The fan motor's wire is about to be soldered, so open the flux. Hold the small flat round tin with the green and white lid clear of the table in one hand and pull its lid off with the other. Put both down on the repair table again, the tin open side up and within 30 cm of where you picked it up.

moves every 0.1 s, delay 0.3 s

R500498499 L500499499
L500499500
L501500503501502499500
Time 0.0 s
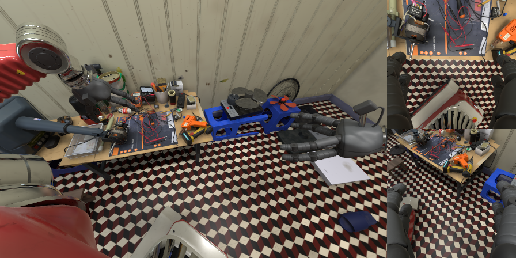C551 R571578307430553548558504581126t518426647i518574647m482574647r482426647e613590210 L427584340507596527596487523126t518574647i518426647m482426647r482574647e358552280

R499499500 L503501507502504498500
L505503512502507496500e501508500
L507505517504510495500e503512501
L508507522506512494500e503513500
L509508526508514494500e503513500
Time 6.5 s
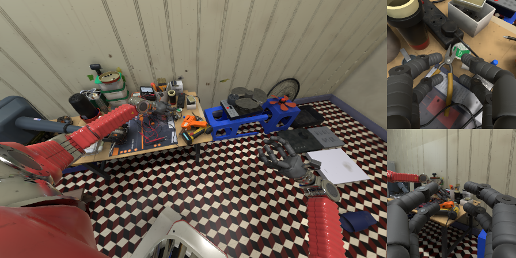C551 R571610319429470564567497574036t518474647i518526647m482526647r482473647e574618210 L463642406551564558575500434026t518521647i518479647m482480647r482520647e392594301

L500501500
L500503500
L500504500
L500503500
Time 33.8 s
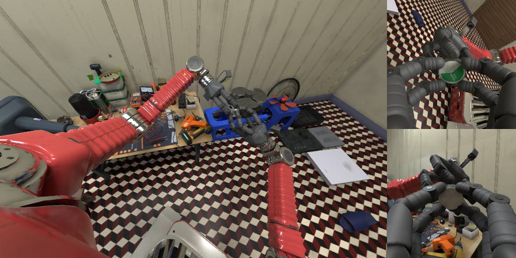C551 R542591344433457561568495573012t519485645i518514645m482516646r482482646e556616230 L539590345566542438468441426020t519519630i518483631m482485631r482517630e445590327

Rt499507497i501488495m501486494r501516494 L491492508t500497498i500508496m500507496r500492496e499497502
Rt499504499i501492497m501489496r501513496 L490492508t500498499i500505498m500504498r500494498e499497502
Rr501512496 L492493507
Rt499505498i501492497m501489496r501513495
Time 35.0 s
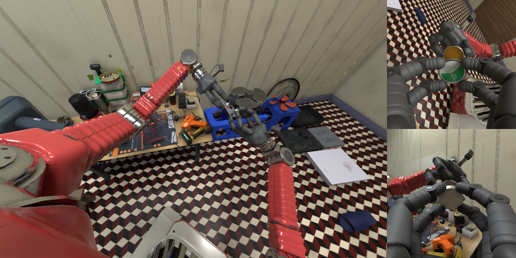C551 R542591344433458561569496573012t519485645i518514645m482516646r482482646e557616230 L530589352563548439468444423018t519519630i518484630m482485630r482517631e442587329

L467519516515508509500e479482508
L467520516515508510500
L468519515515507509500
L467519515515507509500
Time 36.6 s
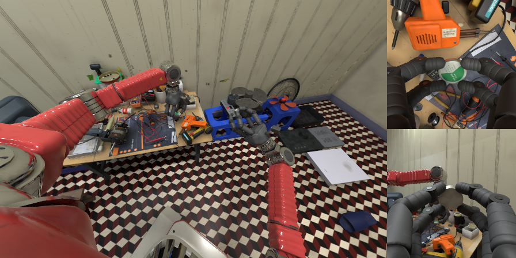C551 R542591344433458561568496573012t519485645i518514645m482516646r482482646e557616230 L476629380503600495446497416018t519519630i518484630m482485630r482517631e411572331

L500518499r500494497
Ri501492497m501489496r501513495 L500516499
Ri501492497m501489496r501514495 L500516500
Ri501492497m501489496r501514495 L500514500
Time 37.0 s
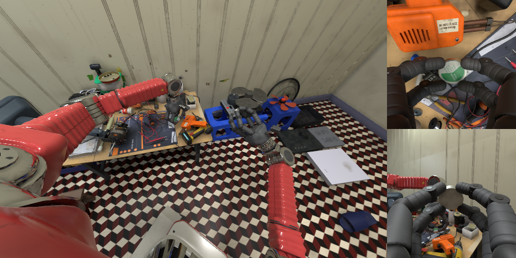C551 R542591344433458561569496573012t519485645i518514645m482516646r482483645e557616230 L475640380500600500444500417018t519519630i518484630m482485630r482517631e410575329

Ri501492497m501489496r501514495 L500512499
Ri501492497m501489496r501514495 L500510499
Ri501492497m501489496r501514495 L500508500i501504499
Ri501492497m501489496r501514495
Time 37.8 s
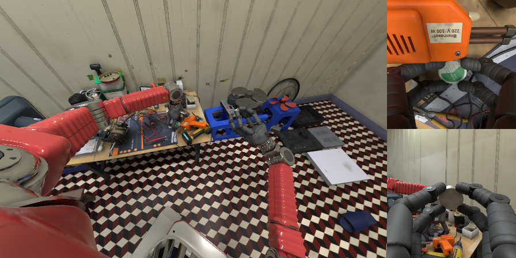C551 R542591344433458561569496573012t519485645i518514645m482516646r482483646e557616230 L475650381500600500444500417018t519519630i518484630m482485630r482517630e412579328

Ri502492497m502489496r502514495
Ri502492497m502489496r502514495 L500500499
Ri502492497m502489496r502514495 L500501499
Ri502492497m502489496r502514495 L500501499
Ri502492497m502489496r502514495 L500501499
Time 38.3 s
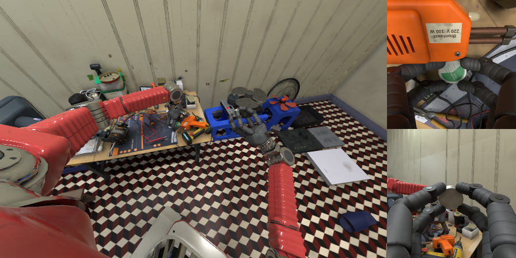C551 R542591344433458561569496573012t519485645i518514645m482516646r482483646e557616230 L475650381500600500445500417018t519518631i518484631m482485631r482517631e412579328

Ri502492497m502489496r502514495 L500498500
Ri502492497m502489496r502514495
Ri502492497m502489496r502514495
Ri502492497m502489496r502514495 L500499499
Ri502492497m502489496r502514495
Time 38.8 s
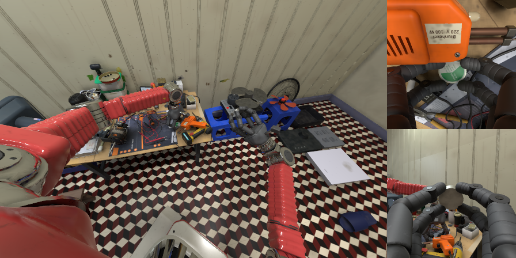C550 R542591344433458561569496573012t519485645i518514645m482516646r482483646e557616230 L475650381500600500445500417018t519518631i518484631m482486631r482517631e412579328

Ri502492497m502489496r502514495
Ri502492497m502489496r502514495 Li500507497
Ri502492497m502489496r502514495 Lt500500498i500502498m500500498r500498498
Ri502492497m502489496r502514495 Lt500504499i500494499m500493499r500505499
Ri502492497m502489496r502514495 Lt500507501i500491500m500490500r500508500
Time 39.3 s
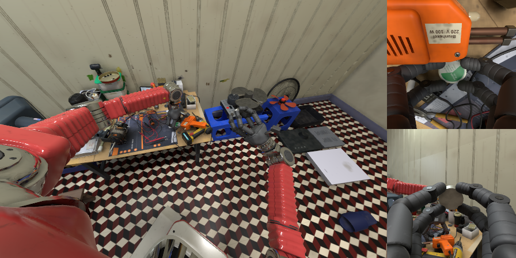C551 R542591344433458561569496573012t519485645i518514645m482516646r482483646e557616230 L475650381500600500445500417018t519518631i518484631m482486631r482517631e412579328

Ri502492497m502489496r502514495 Lt500507501i500490501m500489501r500509501
Ri502492497m502489496r502514495 Li500492501m500490501
Ri502492497m502489496r502514495 Lt500501499i500494500r500502500
Ri502492497m502489496r502514495 Lm500495500
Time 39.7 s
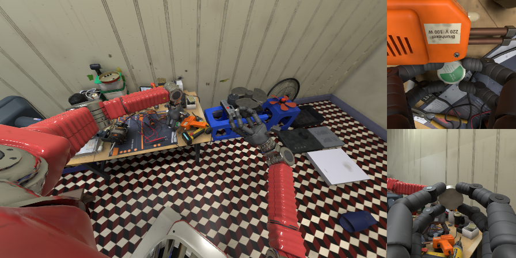C551 R542591344433458561569496573012t519485645i518514645m482516646r482483646e557616230 L475651380500600500445500417025t519522630i518481630m482482630r482520630e412579328

Ri502492497m502489496r502514495
Ri502492497m502489496r502514495 Li500499500
Ri502492497m502489496r502514495 L500496500m500499500
Ri502492497m502489496r502514495 L500492500i500500501m500500501
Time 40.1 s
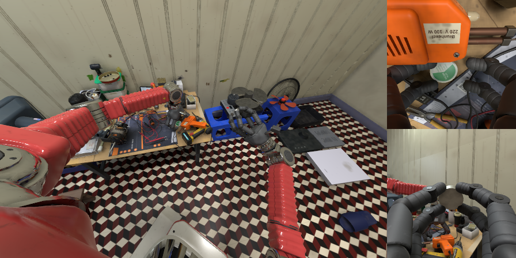C551 R542591344433458561569496573012t519485645i518514645m482516646r482483646e557616230 L475651380500600500445500417036t519526631i518473631m482473631r482525631e412579328

Ri502492497m502489496r502514495 L500485500i500501501m500501501
Ri502492497m502489496r502514495 L500477499i500502500m500502501
Ri502492497m502489496r502514495 L500470499m500502500
Ri502492497m502489496r502514495 L500464500i500502499
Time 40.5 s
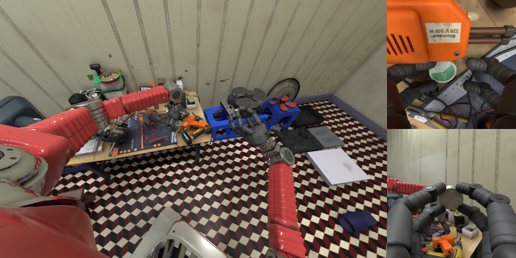C551 R542591344433458561569496573012t519485645i518514645m482516646r482483646e557616230 L475649380500600500445500417037t519525630i518472631m482472630r482525631e412579328

Ri502492497m502489496r502514495 L499462500i500502499m500502499
Ri502492497m502489496r502514495 L499463500
Ri502492497m502489496r502514495 L500472499i500502500
Ri502492497m502489496r502514495 L500485500
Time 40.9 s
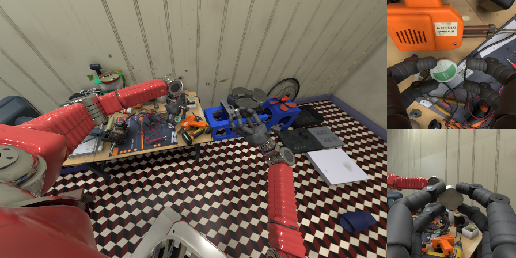C551 R542591344433458561569496573012t519485645i518514645m482516646r482483646e557616230 L475638380500600500444500417036t519525630i518474631m482474631r482525631e410575330

Ri502492497m502489496r502514495 L499495500
Ri502492497m502489496r502514495
Ri502492497m502489496r502514495
Ri502492497m502489496r502514495 L500502499
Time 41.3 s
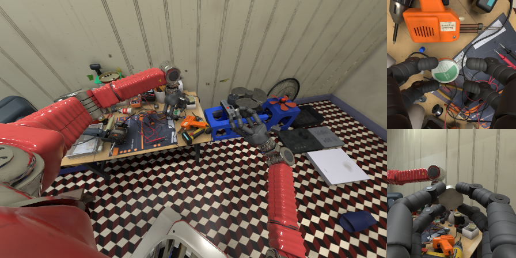C551 R542591344433457561569496573012t519485645i518514645m482516646r482483646e557616230 L475627380500600500444500417034t519525630i518475630m482475630r482525631e409571331

Ri502492497m502489496r502514495 L499512498498500502500
Ri502492497m502489496r502514495 L498523497495500503500
Ri503492497m503489496r502514495 L497528496494500503500
Ri503492497m503489496r502514495 L497528497495500503500
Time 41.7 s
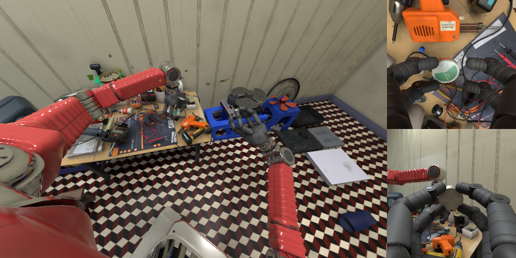C551 R542591344433458561569496573012t519485645i518514645m482516646r482483646e557616230 L475628380500600500444500417033t519525630i518476631m482475630r482525631e409571331

Ri503492497m503489496r503514495 L498528498i500499500m500500501
Ri503492497m503489496r503514495 L499525498499500501500
Ri503492497m503489496r503514495 L499517499
Ri503492497m503489496r503514495 L499511499t500502500i500497500m500497500r500502500
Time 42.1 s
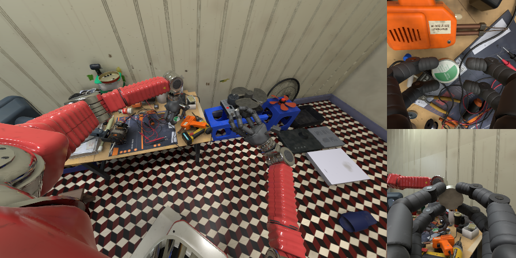C551 R542591344433458561569496573012t519485645i518514645m482516646r482483646e557616230 L473639379495600492445491417033t519525630i518476631m482475630r482525631e413575331

Ri503492497m503489496r503514495 L499505499i500497500m500496500
Ri503492497m503489496r503514495 L499500498i500497500r500502500
Ri503492497m503489496r503514495 L498498497t500503501i500495500m500495500r500504500
Ri503492497m503489496r503514495 L498497497i500497500r500502500
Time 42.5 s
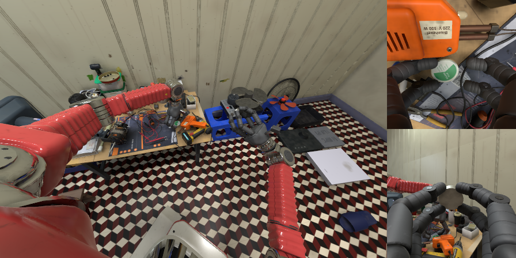C551 R542591344433458561569496573012t519485645i518514645m482516646r482483646e557616230 L473648379494599491445489417036t519526630i518474631m482474631r482526631e415578330

Ri503492497m503489496r503514495 L498497498t499504500i500495500m500494499r500504500
Ri503492497m503489496r503514495 L499498498i500496500m500495499
Ri503492497m503489496r503514495
Ri503492497m503489496r503514495 Lt500501500
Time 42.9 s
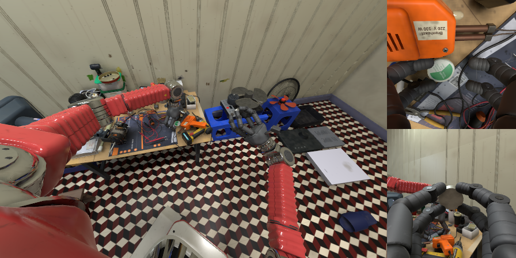C551 R542591344433458561569496573012t519485645i518514645m482516646r482483646e557616230 L472648378494599491445490417044t519529631i518469631m482469631r482529631e414578330

Ri503492497m503489496r503514495
Ri503492497m503489496r503514495 Lm500501500
Ri503492497m503489496r503514495 L499498499t500502502i500498503m500498503r500503503
Ri503492497m503489496r503514495 L499498498i500498504m500498504
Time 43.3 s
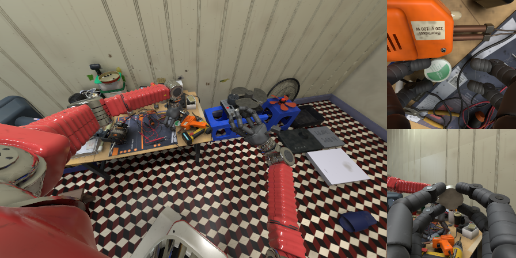C551 R542591344433458561569496573012t519485645i518514645m482516646r482483646e557616230 L472648377494599491445490417050t518532631i518466631m482465630r482532631e414577330

Ri503492497m503489496r503514495 L498498498t500503504i500498505m500498505r500503503
Ri503492497m503489496r503514495 L498498497t500503504i500497506m500497506r500503504
Ri503492497m503489496r503514495 L498498497t500502503i500499504m500499505r500502503
Ri503492497m503489496r503514495 L498498497t500504506i500496507m500496507r500504506
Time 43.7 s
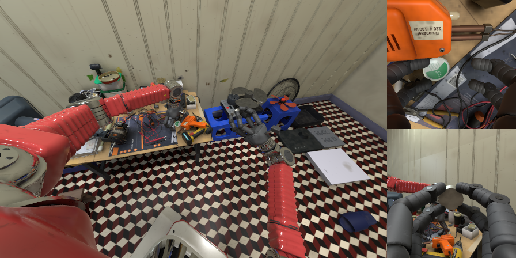C551 R542591344433458561569496573012t519485645i518514645m482516646r482483646e557616230 L472648377495599491445490417054t518533632i518463634m482463634r482534634e413577329

Ri503492497m503489496r503514495 Lm500497506
Ri503492497m503489496r503514495
Ri503492497m503489496r503514495 L499499499i500500502
Ri503492497m503489496r503514495 Li500502499m500502498
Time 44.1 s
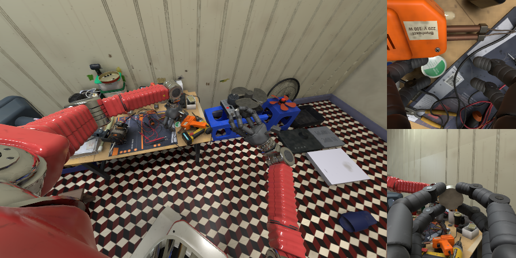C551 R542591344433458561569496573012t519485645i518514645m482516646r482483646e557616230 L471647376495599491445490417063t518538639i518459641m482459641r482539639e412577329

Ri503492497m503489496r503514495 Li500503498m500503497
Ri503492497m503489496r503514495 Li500504497m500503497
Ri503493497m503489496r503514495 Lt500503503i500501501m500500501r500502503
Ri503493497m503489496r503514495 Lm500500503
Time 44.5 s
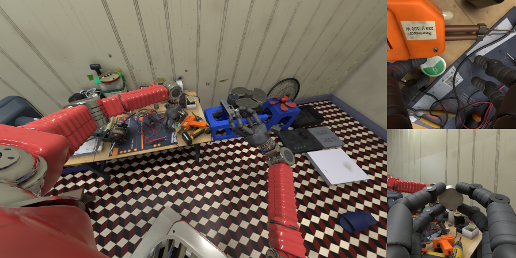C551 R542591344433458561569496573012t519485645i518514645m482516646r482483646e557616230 L471648376495599491445490417065t518539641i518458643m482458643r482540641e412577329

Ri503492497m503489496r503514495 Lt500503504i500500504m500499505r500503504
Ri503492497m503489496r503514495 Lt500503504i500498505m500498505r500503504
Ri503492497m503489496r503514495 L499498499i500498505m500498503
Ri503492498m503489496r503514495
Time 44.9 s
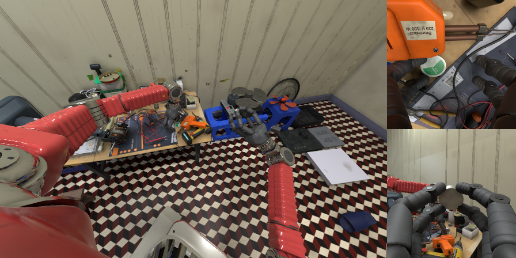C551 R542591344433458561569496573012t519485645i518514645m482516646r482483646e557616230 L471648376495599491445490417068t518542643i518457643m482458643r482542643e412577329

Ri503492498m503489496r503514495 Li500499501
Ri503492497m503489496r503514495 Li500499500
Ri503492497m503489496r503514495 Li500499499
Ri503492497m503489496r503514495
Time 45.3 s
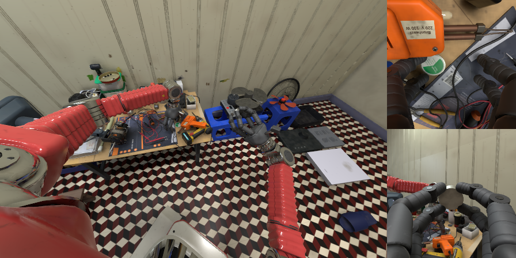C550 R542591344433458561569496573012t519485645i518514645m482516646r482483645e557616230 L471647376495600492445490417072t518545647i518456648m482456647r482545647e411577329

Ri503492497m503489496r503514495 Li500499499m500500499
Ri504492497m504489496r503514495 L500499500
Ri504492497m504489496r503514495 L500496500
Ri504492497m504489496r503514495 L501489500i500499500
Ri504492497m504489496r504514495 L500479501
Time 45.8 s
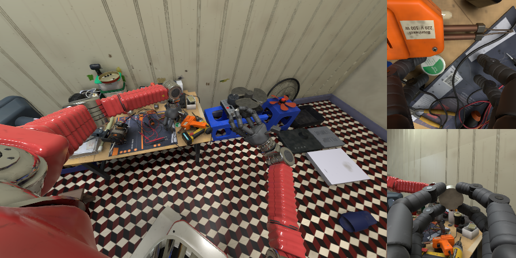C551 R542591344433458561569496573012t519485645i518514645m482517646r482483645e557616230 L471647376495600492445490417073t518545647i518456647m482455647r482545647e411577329

Ri504492497m504489496r504514495 L500471502
Ri504492497m504489496r504514495 L500464502
Ri504492497m504489496r504514495 L501460503
Ri504492497m504489496r504514495 L502461503
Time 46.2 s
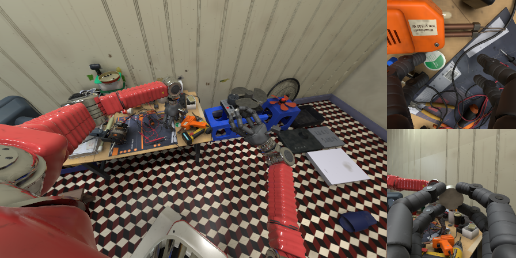C551 R542591344433458561569496573012t519485645i518514645m482517646r482483645e557616230 L471642376494599491445490417073t518545647i518455647m482456646r482545647e411576329

Ri504492497m504489496r504514495 L502469502
Ri504492497m504489496r504514495 L501482501
Ri504492497m504489496r504514495
Ri504492497m504489496r504514495
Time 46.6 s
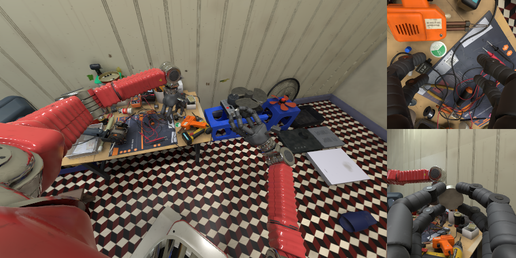C551 R542591344433458561569496573012t519485645i518514645m482517646r482483645e557616230 L471628377495599491445490417073t518544647i518455647m482456646r482545647e410570332

Ri504492497m504489496r504514495
Ri504492497m504489496r504514495 Lt500501500m500499501r500501500
Ri504492497m504489496r504514495 Lt500507501i500494501m500493502r500507501
Ri504492497m504489496r504514495 Lt500514502i500483502m500483502r500517502
Ri504492497m504489496r504514495 Lt500523500i500476500m500476500r500524500
Ri504492497m504489496r504514495 Lt500520499i500477498m500478498r500522498
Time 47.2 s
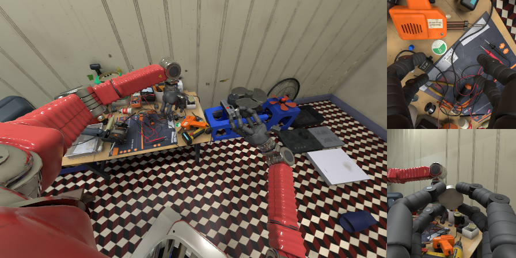C551 R542591344433458561569496573012t519485645i518514645m482517646r482483645e557616230 L472624377494599491445490417073t518545647i518455647m482455646r482545647e410569332

Ri504492497m504489496r504514495 Lt500514498i500486498m500486498
Ri504492497m504489496r504514495 Lt501507499
Ri504492497m504489496r504514495
Ri504492497m504489496r504514495 Lr500501500
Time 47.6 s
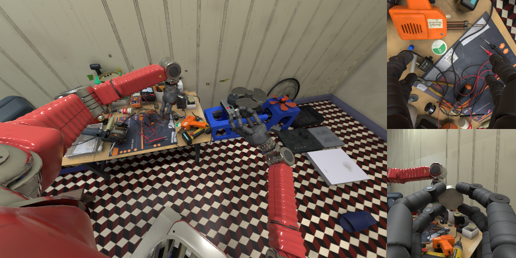C551 R542591344433458561569496573012t519485645i518514645m482516646r482483645e557616230 L472624377494599491445490417118t518567648i518432648m482432648r482568648e410569332

Ri504492497m504489496r504514495 L501495499499498499500t500492500i500503500m500503500r500497500e501503499
Ri504491497m504489496r504513495 L504488497496493495500t500488500i500507500m500507500r500493500
Ri504491497m504489496r504513495 L506482495493488492500t500489499i500509500m500509500r500490500
Ri504491497m504489496r504514495 L507480495493487491500t500492499i500510500m500510500r500490500
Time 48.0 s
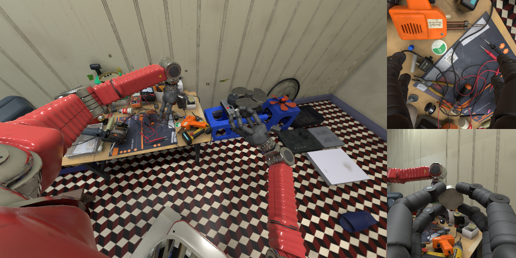C551 R542591344433458561569496573012t519485645i518514645m482517646r482483645e557616230 L472624377494599491445490417126t519574647i518426647m482426647r482574646e410569332

Ri504491497m504489496r504514495 L508480495493486491500t500494500i500510500m500510500r500489500
Ri504491497m504489496r504514495 L508481495492486491500t500495500i500511500m500511500r500489500
Ri504491496m504489496r504513495 L508481494492486490500t500496500i500511500m500511500r500489500
Ri504491496m504489496r504513495 L509482494492487490500t500495500i500511500m500511500r500489500
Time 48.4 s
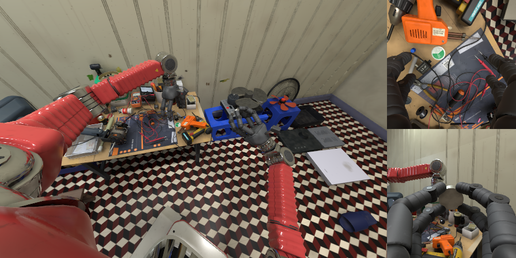C551 R542591344433458561569496573012t519485645i518514645m482516646r482483645e557616230 L475618376506598483456487411109t519561647i518436647m482436647r482563647e409569332

Ri504491496m504489496r504513495 L510482494492487491500t500494500i500511500m500511500r500489500
Ri504492497m504489496r504514495 L511482494492486491500t500493500i500511500m500511500r500488500
Ri504492497m504489496r504514495 L511483494493486491500t500492500i500511500m500511500r500488500
Ri504492497m504489496r504514495 L512484494493486491500t500492500i500512500m500512500r500488500
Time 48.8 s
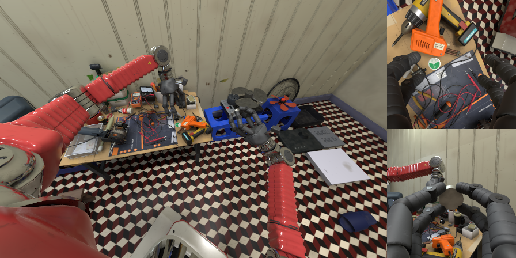C551 R542591344433458561568496573012t519485645i518514645m482516646r482483645e557616230 L478611373522595476471483406092t519555647i518447647m482447647r482552647e407569331

Ri504492497m504489496r504513495 L513485494492487491500t500492500i500510500m500510500r500495500
Ri504492497m504489496r504513495 L513485493492487490500t500492500i500505500m500505500r500495500
Ri504492497m504489496r504513495 L514485493493486490500t500491500i500504500m500504500r500497500
Ri504492497m504489496r504514495 L514486494493486491500t500495500
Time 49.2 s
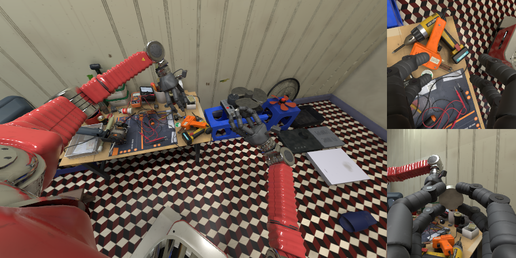C551 R542591344433458561568496573012t519485645i518514645m482516646r482483646e557616230 L484604371539588472488475404070t519546647i518460647m482460647r482538647e404569329

Ri504492497m504489496r504514495 L515487494492487491500t500495500
Ri504492497m504489496r504513495 L515488493492487490500t500498499i500503499m500503499r500497499
Ri504492497m504489496r504513495 L516489493493486490500t500494499i500508498m500508498r500491498
Ri504492497m504489496r504513495 L516489493493486490500t500498500i500499500m500499500r500499500
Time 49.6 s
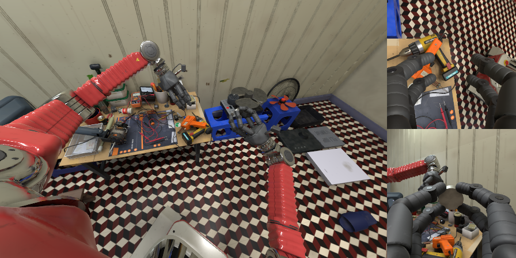C551 R542591344433458561568496573012t519485645i518514645m482516646r482483645e557616230 L491597368558577473505463407051t519535647i518468647m482468647r482532647e401571327

Ri504492497m504489496r504514495 L517489493492487490500i500498501m500498501r500502501
Ri504492497m504489496r504514495 L517490493492487491500i500496501m500496501
Ri504492497m504489496r504513495 L517490493493486491500
Ri504492497m504489496r504513495 L517490493493486491500
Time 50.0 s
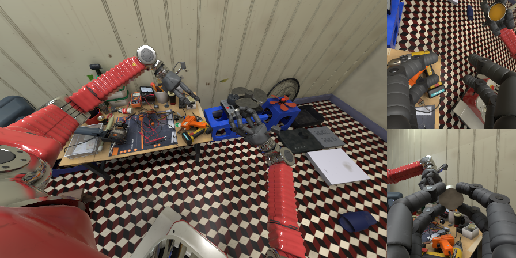C551 R542591344433458561568496573012t519485645i518514645m482516646r482483645e557616230 L499593366573565478518451414041t519530646i518473646m482473646r482526646e397573323

Ri504492497m504489496r504513495 L517491493493487490500
Ri504492497m504489496r504513495 L518491493493487490500
Ri504492497m504489496r504513495 L518491493492486491500
Ri504492497m504489496r504513495 L518492492492486491500e499511491
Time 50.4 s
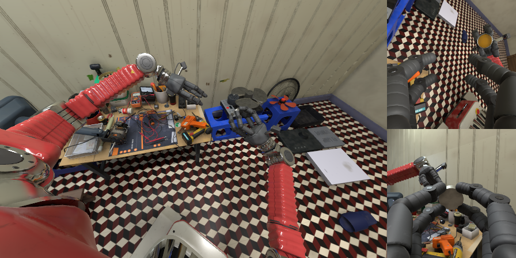C551 R542591344433458561568496573012t519485645i518514645m482516646r482483645e557616230 L505589363583554487526441424046t519531647i518469647m482469647r482530647e394576320

Ri504492497m504489496r504513495 L518493491493486491500
Ri504492497m504489496r504513495 L518494491493486490500
Ri504492497m504489496r504513495 L518495491493487490500
Ri504492497m504489496r504513495 L519497490493487491500
